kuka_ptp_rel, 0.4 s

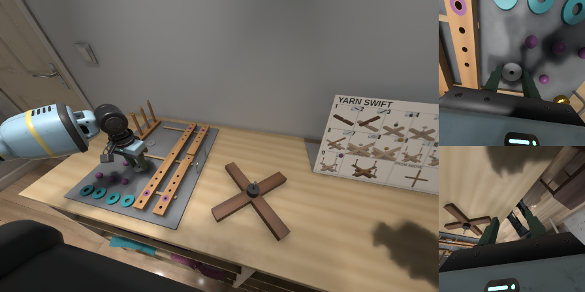R joints 119 76 -72 106 116 -112 -96, 389 -393 229, -22 24 -94, -72 -70 -1, 56. L joints 112 70 -92 104 86 -83 -149, 475 406 50, 0 0 -100, 6 100 0, 41. Torso joints 399. Base. Head 14 43. Camera 197 20 489, 71 17 -68, 24 -97 0

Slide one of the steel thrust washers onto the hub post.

R: PTP_REL {A1 -0.23, A2 0.04, A3 -0.15, A4 0.11, A5 -0.11, A6 0.22, A7 -0.05}
L: PTP_REL {A1 3.51, A2 -9.63, A3 0.64, A4 5.54, A5 2.06, A6 -3.97, A7 5.94}
L: GRIP(31.0)
SET_torso({t1 1.6})
